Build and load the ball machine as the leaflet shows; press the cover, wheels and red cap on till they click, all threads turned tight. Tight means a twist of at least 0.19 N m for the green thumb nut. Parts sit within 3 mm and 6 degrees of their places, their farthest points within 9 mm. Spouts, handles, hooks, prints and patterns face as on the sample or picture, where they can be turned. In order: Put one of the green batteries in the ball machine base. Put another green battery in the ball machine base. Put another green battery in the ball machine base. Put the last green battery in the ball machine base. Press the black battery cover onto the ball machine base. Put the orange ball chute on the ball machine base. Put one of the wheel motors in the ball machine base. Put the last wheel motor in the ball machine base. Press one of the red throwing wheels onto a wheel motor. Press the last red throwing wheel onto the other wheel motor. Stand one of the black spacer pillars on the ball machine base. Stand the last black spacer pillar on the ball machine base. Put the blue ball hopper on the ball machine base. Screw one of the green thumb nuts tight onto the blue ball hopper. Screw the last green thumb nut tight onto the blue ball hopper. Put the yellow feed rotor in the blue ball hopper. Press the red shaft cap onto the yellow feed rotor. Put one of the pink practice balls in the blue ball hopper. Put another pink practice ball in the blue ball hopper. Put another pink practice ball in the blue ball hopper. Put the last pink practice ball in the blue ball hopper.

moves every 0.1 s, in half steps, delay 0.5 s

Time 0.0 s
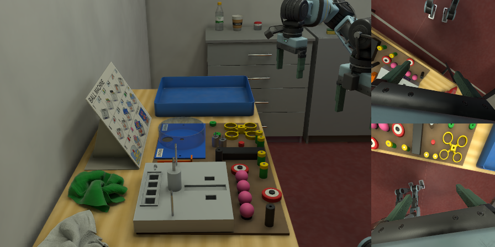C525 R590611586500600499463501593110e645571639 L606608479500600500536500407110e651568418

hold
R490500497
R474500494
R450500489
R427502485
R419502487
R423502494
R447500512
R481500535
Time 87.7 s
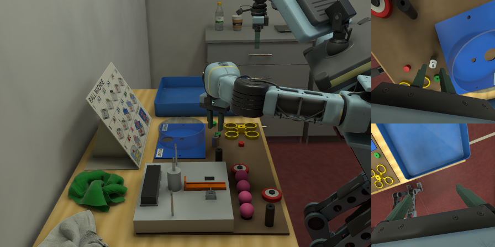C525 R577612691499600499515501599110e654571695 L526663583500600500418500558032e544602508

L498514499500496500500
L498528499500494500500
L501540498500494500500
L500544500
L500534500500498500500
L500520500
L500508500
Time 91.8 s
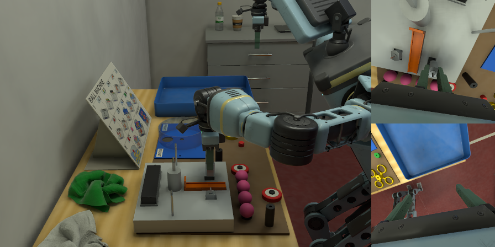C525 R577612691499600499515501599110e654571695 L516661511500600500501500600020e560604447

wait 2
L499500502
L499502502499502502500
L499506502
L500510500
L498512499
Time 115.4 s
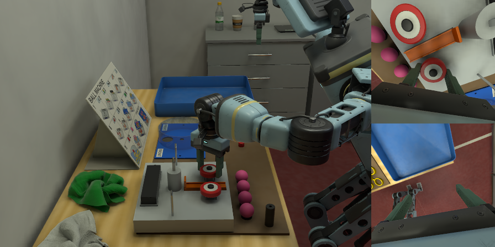C525 R582612709499600499515501599110e658571712 L516665511499600500423500564057e571610456

L500498500500500500510
hold
hold
hold
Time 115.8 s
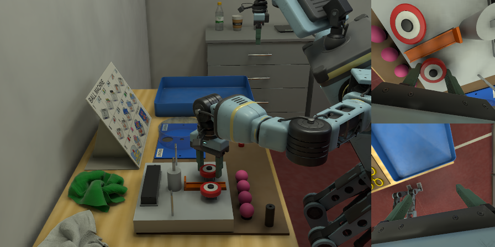C525 R581612709499600499515501599110e658571712 L516665511500600500422500563057e571610456

L500494500
L500480500
L501462503
L504448511
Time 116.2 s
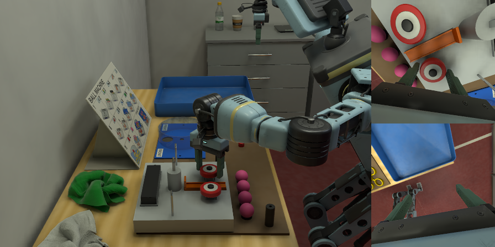C525 R581612709499600499515501599110e658571712 L516665511500600500422500563067e571610456

L507448526500502500470
L512458548500504500500
L517478570500504500500e473482529
L521498590500506500500e465486541
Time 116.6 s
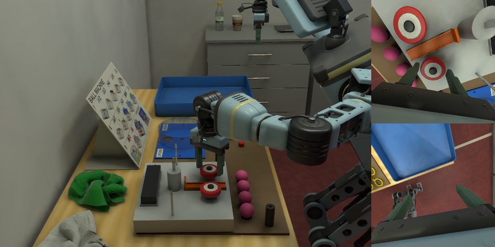C525 R581612709499600499515501599110e658571712 L516660511500600500422500563067e571608456

L523510598500506500500e461494548
L523518600500506500500e458502555
L521524590500506500500e465504550
L518532569
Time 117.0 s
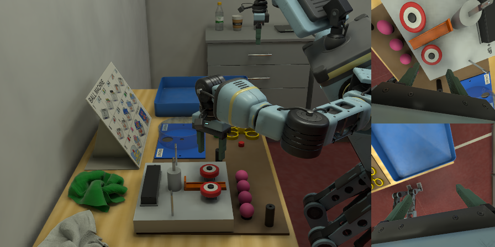C525 R581612709499600499515501599110e658571712 L519652521500600500424500565067e567605461

L510532547502502501500
L507536523
L502526510
L499516502
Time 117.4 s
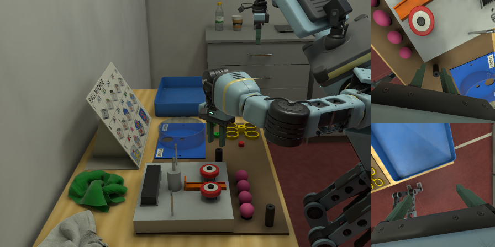C525 R581612709499600499515501599110e658571712 L524655541500600499427500568037e559604472

R500500500 L500508500
hold
hold
hold
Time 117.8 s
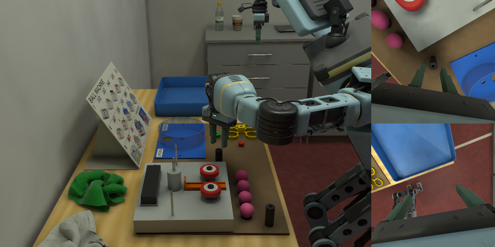C525 R581612709499600499515501599110e658570713 L526662548500600500427500569037e556607476

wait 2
L498512499501502498500
L499526497
L501538498
L500540500
L500532500
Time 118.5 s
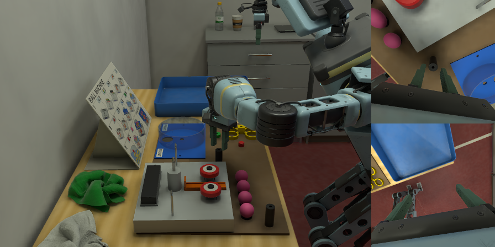C525 R581612709499600499515501599110e658570713 L526663548500600500428500569037e556608476

L500518500
hold
hold
L500500500500500500482
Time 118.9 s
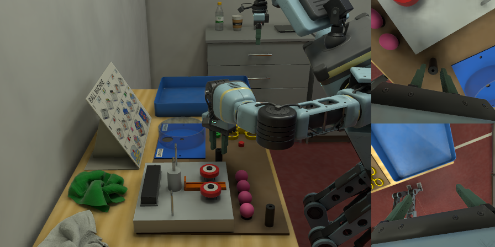C525 R581612709499600499515501599110e658570713 L526669548501600501428500570037e556611476

hold
hold
hold
hold
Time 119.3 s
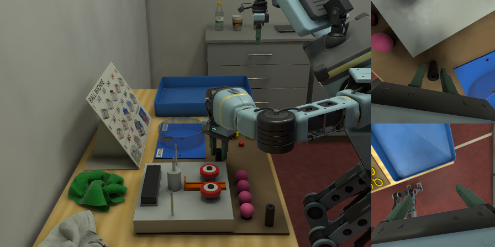C525 R581612709499600499515501599110e658570713 L526672548501600501428500570037e556613476

hold
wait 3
L500500500500500500494
L500496500
L499486497
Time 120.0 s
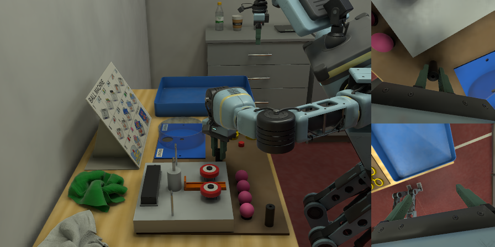C525 R581612709499600499515501599110e658570713 L526672548501600501428500570024e556613476

L496472494
L492456480
L487446467
L479440447e518470473
L472442433e522472468
L468448424e526480466
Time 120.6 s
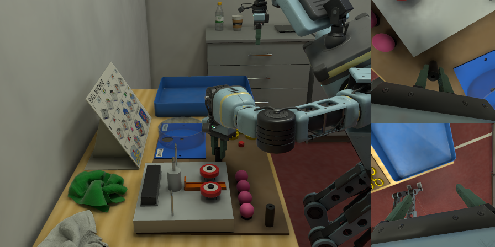C525 R581612709499600499515501599110e658570713 L526669547500600501428500570024e557611476

L465454421e528482465
L465464416
L464468414
L463474411
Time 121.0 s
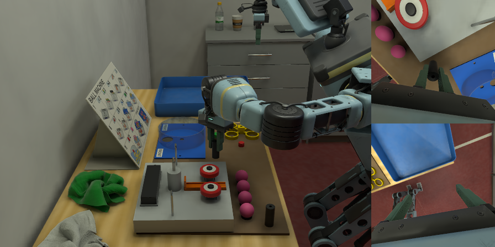C525 R581612709499600499515501599110e658571712 L521657537501600500428500570024e560606470

L461476410
L461480410e518492486
L461480410e512488490
L461480410
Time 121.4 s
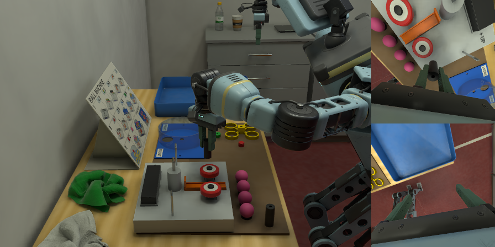C525 R581612709499600499515501599110e658571713 L513649519501600501428500570024e566603463

L461480410
L462480413
L462480413
L463484415
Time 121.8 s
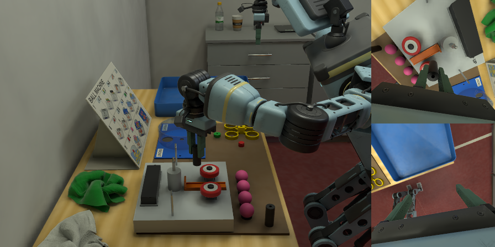C525 R581612709499600499515501599110e658570713 L504644499501600501428500570024e569602459

L466490423
L474498443
L483504461
L490506480
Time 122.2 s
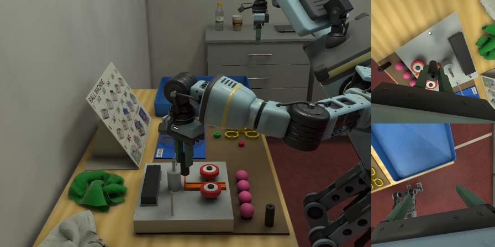C525 R581612709499600499515501599110e658571713 L495639480501600501428500570024e568601461

L495506493
hold
hold
L500500500499500502500
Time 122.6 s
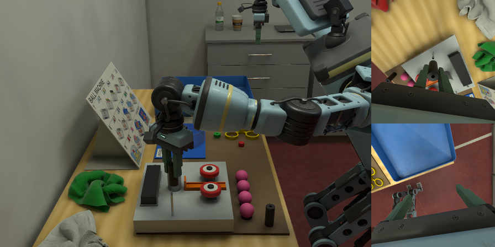C525 R581612709499600499515501599110e658570713 L489638467501600500428500570024e565600465

hold
hold
hold
L500502500
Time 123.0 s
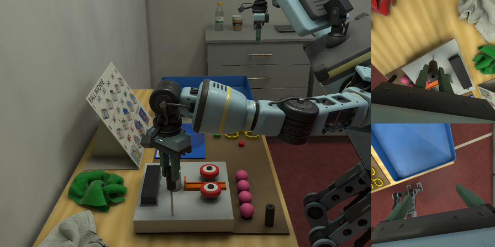C525 R581612709499600499515501599110e658570713 L489639466500600500428500570024e564600466

L500506500e503492499
L500508500e504496497
L500508500
L500510500
L500510500
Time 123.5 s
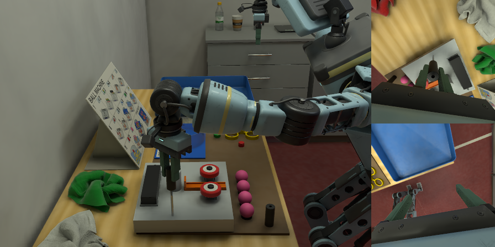C525 R581612709499600499515501599110e658570713 L489639466500600499428500570024e565600465

L500510500
L500510500
L500510500
L500510500
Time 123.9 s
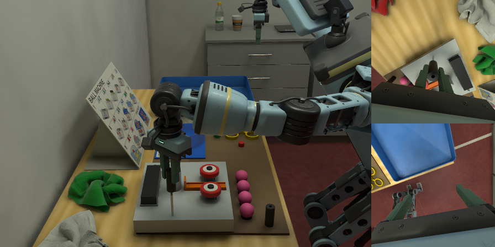C525 R581612709499600499515501599110e658570713 L489641466500600500428500569024e565600465

L500510500
L500508500
L500506500
hold
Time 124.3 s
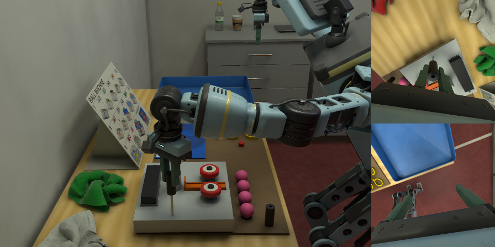C525 R581612709499600499515501599110e658570713 L489644466500600500428500570024e565601464

hold
hold
L500512500
L500526500
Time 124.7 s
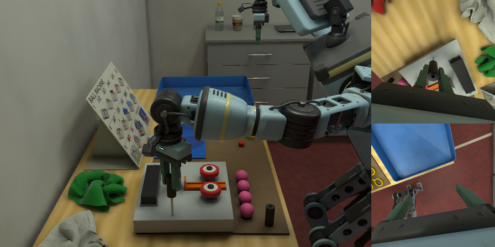C525 R581612709499600499515501599110e658570713 L489645466500600500428500570024e565602464

L500542500
L500550500
L500552500
L500548500
L500534500
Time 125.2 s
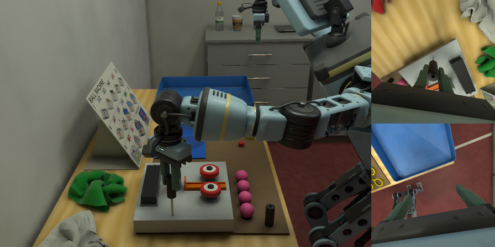C525 R581612709499600499515501599110e658570713 L489647466500600500428500570024e565604463

L500518500500500500510
L500506500500500500507
hold
hold
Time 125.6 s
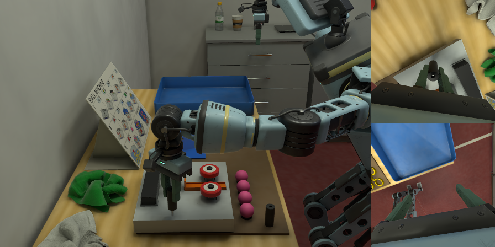C525 R581612709499600499515501599110e658570713 L489658466500600500428500570024e566608462

L502498501
L502486501
L500468500
L502446501
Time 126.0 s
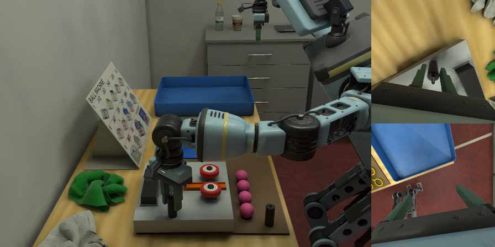C525 R581612709499600499515501599110e658570713 L489662466500600500428500569031e566609462

L505432503
L519428502
L535436501500502500505
L560462500
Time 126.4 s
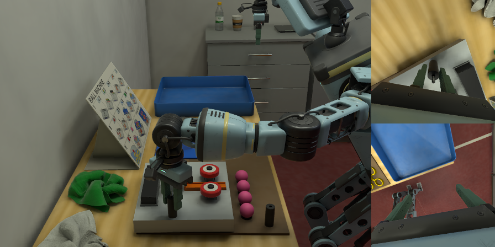C525 R581612709499600499515501599110e658570713 L489659466500600500428500569031e566608462

L581490504500502500500
L596510504501504498500
L604522506501504498500
L606528505501504498500
